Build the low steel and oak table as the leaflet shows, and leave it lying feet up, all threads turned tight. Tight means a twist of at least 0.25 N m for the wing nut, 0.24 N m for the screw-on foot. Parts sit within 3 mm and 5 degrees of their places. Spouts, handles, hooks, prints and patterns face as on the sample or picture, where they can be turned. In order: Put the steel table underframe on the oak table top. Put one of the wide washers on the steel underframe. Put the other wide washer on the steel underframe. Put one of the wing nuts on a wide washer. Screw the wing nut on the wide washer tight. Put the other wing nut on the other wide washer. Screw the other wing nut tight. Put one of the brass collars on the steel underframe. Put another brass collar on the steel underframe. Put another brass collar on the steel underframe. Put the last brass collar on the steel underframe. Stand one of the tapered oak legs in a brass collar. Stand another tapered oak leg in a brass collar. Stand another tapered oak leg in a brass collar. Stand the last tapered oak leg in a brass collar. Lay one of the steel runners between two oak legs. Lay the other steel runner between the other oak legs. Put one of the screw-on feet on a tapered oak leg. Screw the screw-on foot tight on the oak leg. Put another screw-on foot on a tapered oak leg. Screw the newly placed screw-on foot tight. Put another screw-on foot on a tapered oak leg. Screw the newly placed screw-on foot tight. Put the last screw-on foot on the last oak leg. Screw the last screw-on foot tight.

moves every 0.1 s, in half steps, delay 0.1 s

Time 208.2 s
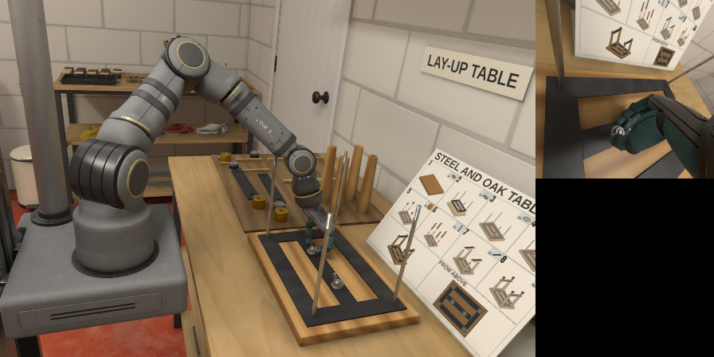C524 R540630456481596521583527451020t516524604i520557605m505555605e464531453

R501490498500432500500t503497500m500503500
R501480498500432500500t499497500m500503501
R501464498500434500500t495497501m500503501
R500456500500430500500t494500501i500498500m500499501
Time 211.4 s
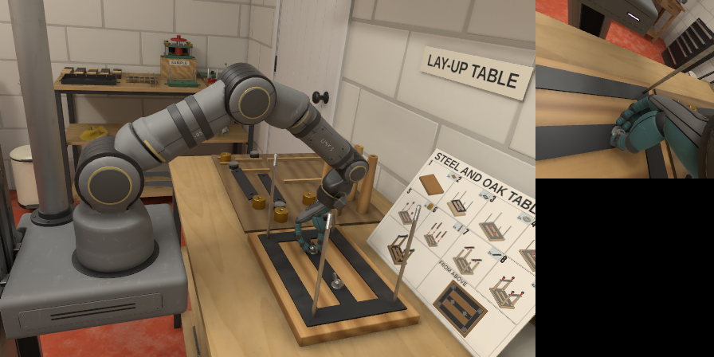C524 R539630454519596478417528549017t512524605i520553605m505554605e494536423

R500500497502584501500
R500502497502570501500
R500502497501548498500t506503499m500498499
R500502497501528498500t509503500
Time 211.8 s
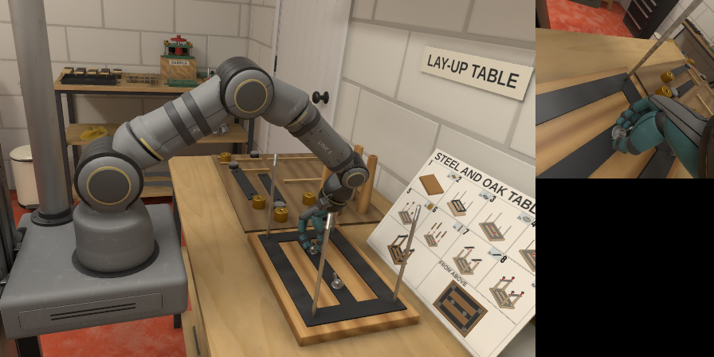C524 R538630454508596472446527580020t506523604i520553605m506556606e493533421

Rt511504500m499497499
R498500496500504500500t512504500m499496499
Rt513504500
Rt515505499m498495499
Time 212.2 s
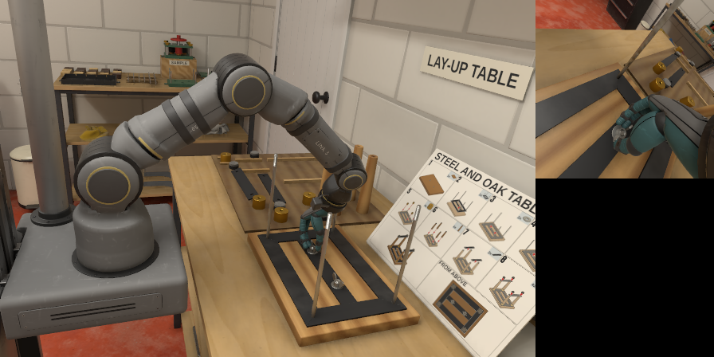C524 R538630454506596472453527584020t506523604i520553605m506556606e493533421

Rt515505499
Rt515505499
R500500497500504500500t516506499m498494498
R500500497500520500500
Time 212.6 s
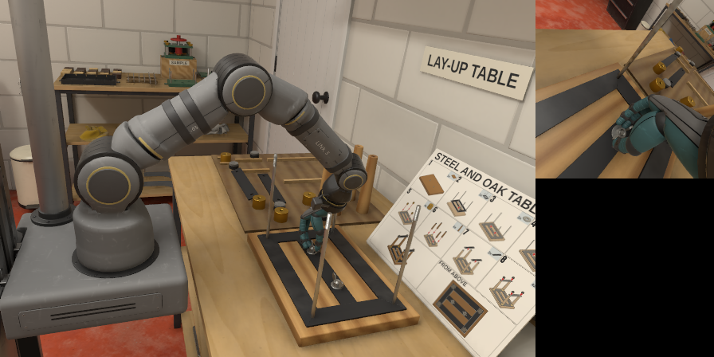C524 R538630454506596472453527584019t508523604i520553605m506556606e493533421

R500500500500540500500t517507499
R500500500500554500500t518508498m498493498
R502500501500562497500t519508498
R502500501500566497500t520509498
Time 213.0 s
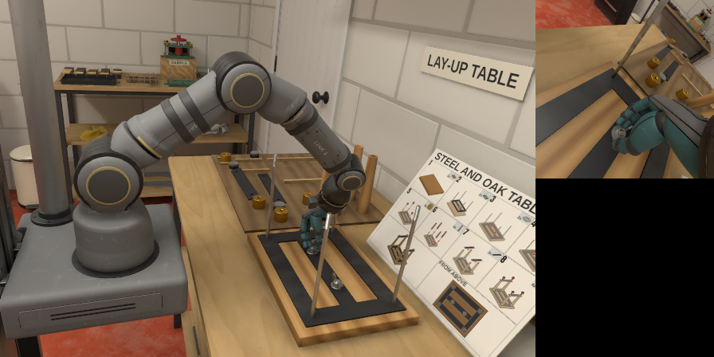C524 R538630455500596471469527591020t508522604i520553605m506556606e491531420

R503500500500564497500t521510497m498492497
R503500500501550498500t524510497
Rt526511497
Rt528512497m497491497
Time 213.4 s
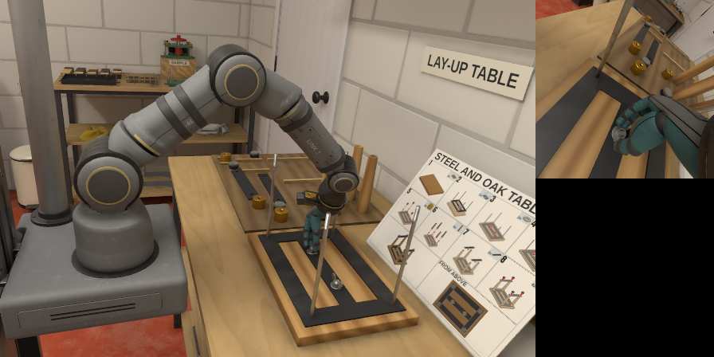C524 R538630455492596473496527596020t504522604i520553605m507556606e490529420

Rt529512496
Rt529513496m497490496
R501502498498506499500t530514495
Rm497489496
Rt530515495
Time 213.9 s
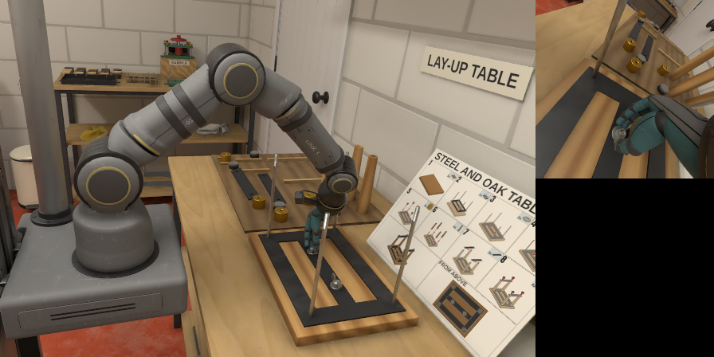C524 R538630455491596473498527596020t504523604i520553605m507556606e490529420

R498502499500508497500t530515494m497488495
R500502500500522497500t530516494
R500500500500534497500m496488495
R500500500498534499500t529517494m496487495
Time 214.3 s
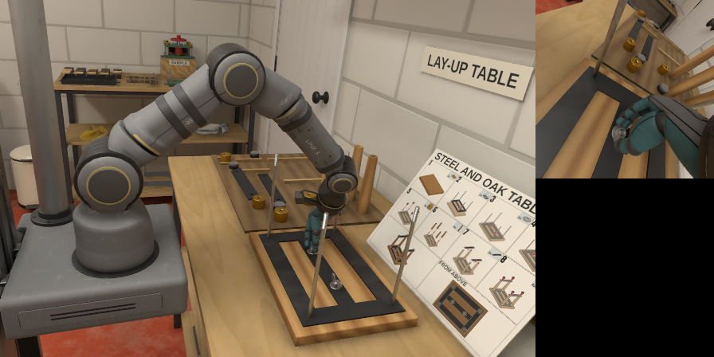C524 R538630455490596473502527596019t506523604i520553605m507556606e489528420

Rt528517493m496487494
Rt528518493
Rm497486494
Rm498486494
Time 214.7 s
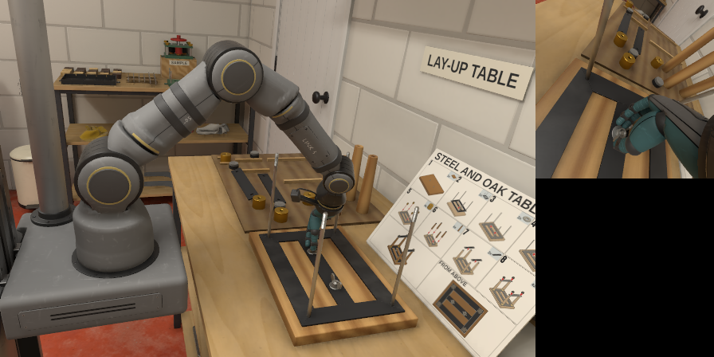C524 R538630455488596474512528595019t508523604i520553605m505556606e489528420

Rt525519492
Rm499486494
Rt522519492
Rm500485494
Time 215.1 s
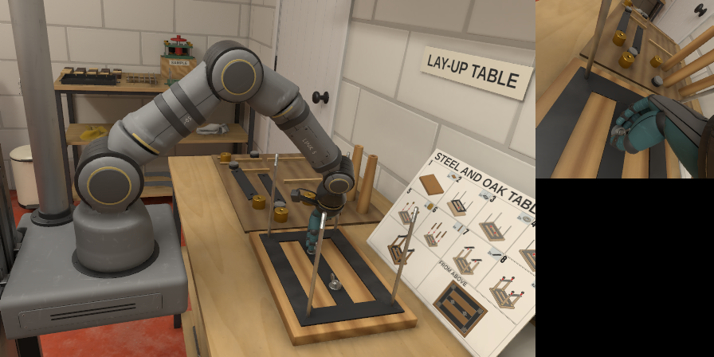C524 R538630455488596474512528595018t513524604i520553605m503556605e488528420

hold
R498500499500508500500t519519492
R498500499500522500500m500485494
R498500499500532500500t518519492
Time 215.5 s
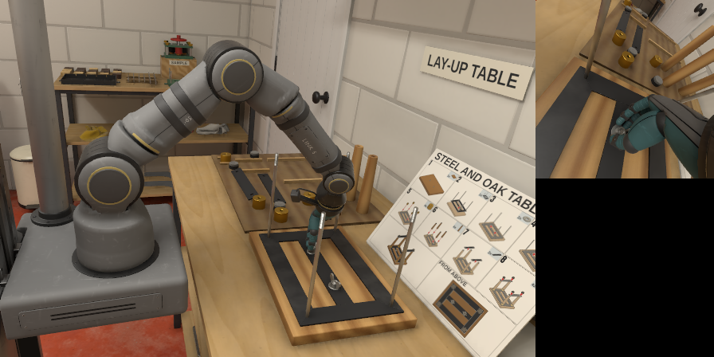C524 R539630455487596474513527595017t515524604i520553605m504555605e488527420

R499500502500530497500t517518493
Rt516518493
Rm500484494
R498500499500508500500t515518493
